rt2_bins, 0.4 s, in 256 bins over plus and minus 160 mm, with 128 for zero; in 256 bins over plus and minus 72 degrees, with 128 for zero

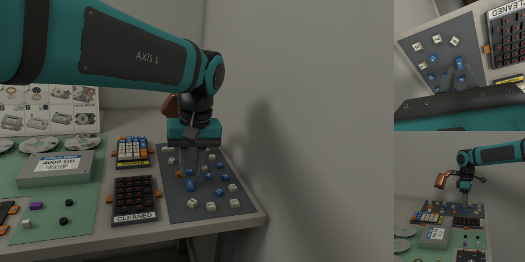R 632 79 49, 0 0 -100, -71 70 0, 25. Camera 255 -191 379, 74 51 -45, 60 -80 7

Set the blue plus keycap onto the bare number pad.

0 127 127 128 128 128 128 198
